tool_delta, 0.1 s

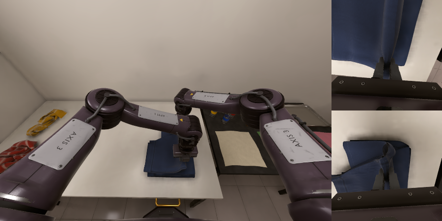R 91 638 432, 0 100 0, 100 0 1, 10. L 91 638 255, 0 100 0, 100 0 2, 12. Base. Head 0 46. Camera 1553, 0 72 69, 100 0 0

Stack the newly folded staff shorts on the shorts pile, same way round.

R499508511500500500497 L499508511500500500496 B500500500 E500501
